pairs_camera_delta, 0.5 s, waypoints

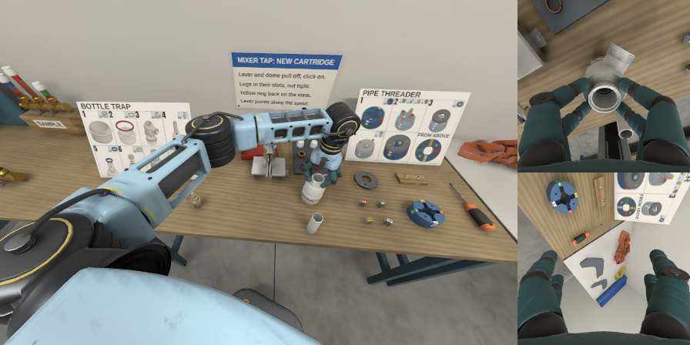R 563 8 308, 49 6 87, 16 -99 -2, 112, tips 19 -66 131, 19 66 131, -19 66 131, -19 -66 131. L 200 18 583, 1 65 76, 85 40 -35, 33, tips 19 25 130, 19 -25 130, -19 -25 131, -19 24 130. Base. Head 25 50. Camera 1434, 0 -64 -77

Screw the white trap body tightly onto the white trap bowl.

R: position x=+0 y=+0 z=+0 rotation rx=+0.0 ry=+0.1 rz=-0.1 thumb thumb_x=+0 thumb_y=+0 thumb_z=+0 index index_x=+0 index_y=+0 index_z=+0 middle middle_x=+0 middle_y=+0 middle_z=+0 ring ring_x=+0 ring_y=+0 ring_z=+0 | L: position x=+0 y=+1 z=+0 rotation rx=-1.0 ry=-45.8 rz=-54.1 grip=+4 thumb thumb_x=-1 thumb_y=+1 thumb_z=+1 index index_x=+0 index_y=-1 index_z=+1 middle middle_x=+0 middle_y=-1 middle_z=+1 ring ring_x=+0 ring_y=+2 ring_z=+0 | base forward=+0 left=+0 turn_left=+0.0 | head pan=-0.1 tilt=+0.0
